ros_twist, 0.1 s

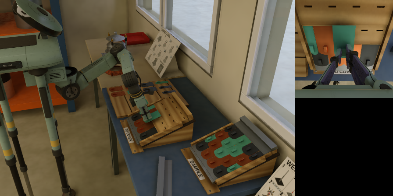R 591 -301 96, 34 -1 -94, -5 -100 -1, 11. Base. Camera 169 -1491 942, 29 81 -50, 94 -34 0

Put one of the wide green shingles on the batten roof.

twist: {linear: {x: 0.000, y: 0.000, z: 0.000}, angular: {x: 0.00, y: 0.00, z: 0.00}}
gripper: {position: 0.000}
cmd_vel: {linear: {x: 0.000, y: 0.000}, angular: {z: 0.00}}
